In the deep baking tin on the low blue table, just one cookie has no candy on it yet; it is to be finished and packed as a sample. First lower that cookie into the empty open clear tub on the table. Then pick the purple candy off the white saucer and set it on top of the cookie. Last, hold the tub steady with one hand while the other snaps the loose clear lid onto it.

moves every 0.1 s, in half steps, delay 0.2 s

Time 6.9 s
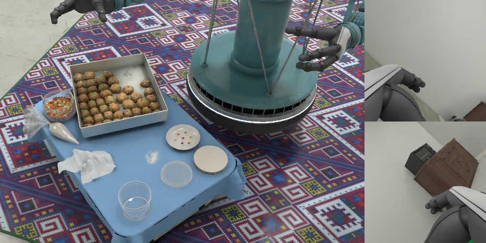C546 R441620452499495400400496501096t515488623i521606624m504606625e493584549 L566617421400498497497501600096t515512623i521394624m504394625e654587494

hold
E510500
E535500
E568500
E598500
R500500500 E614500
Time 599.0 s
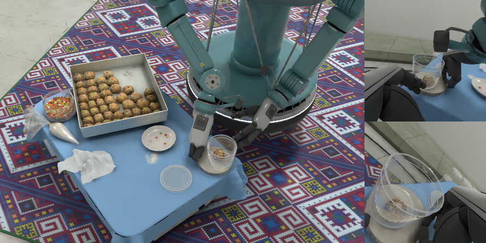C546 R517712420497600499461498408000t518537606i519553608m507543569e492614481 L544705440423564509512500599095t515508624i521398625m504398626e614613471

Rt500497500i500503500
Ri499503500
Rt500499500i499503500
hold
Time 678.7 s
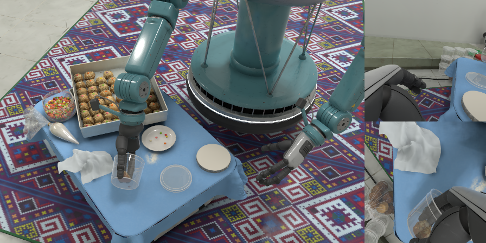C546 R466693388487538408505592538030t516524624i521569625m504570625e496613477 L561705408427566518524500597095t515508624i521398625m504398626e626613446

R490504497492518503500e502500496
R492506499492514503500
R492506499494512502500
R494508499496510501500
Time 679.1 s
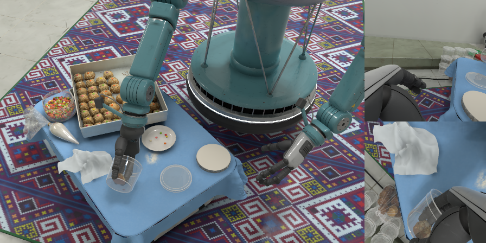C546 R463694387475532409508595531030t516524624i521569625m504570625e496613476 L561705408427566518524500597095t515508624i521398625m504398626e626613446

R497510500
R500512500498504501500
hold
hold
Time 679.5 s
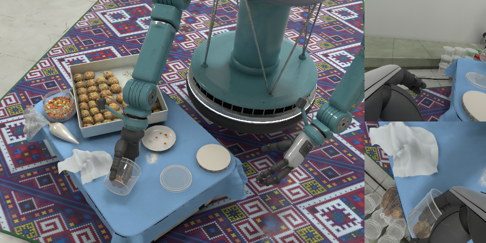C546 R462696387470529409509596528030t516524624i521569625m504570625e497612474 L561705408427566518524500597095t515508624i521398625m504398626e626613446

hold
hold
hold
hold
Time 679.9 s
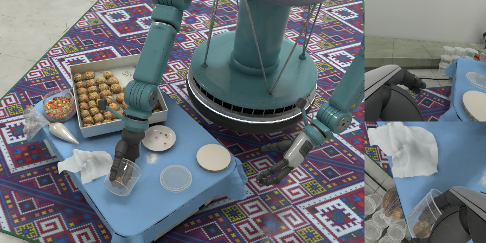C546 R462696387470529409509596528030t516524624i521569625m504570625e497612473 L561705408427566518524500597095t515508624i521398625m504398626e626613446

hold
hold
hold
hold
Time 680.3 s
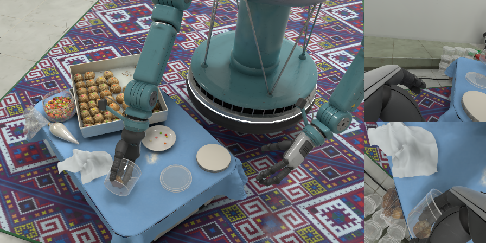C546 R462696387470529409509596528030t516524624i521569625m504570625e497612473 L561705408427566518524500597095t515508624i521398625m504398626e626613446

hold
hold
hold
hold
hold
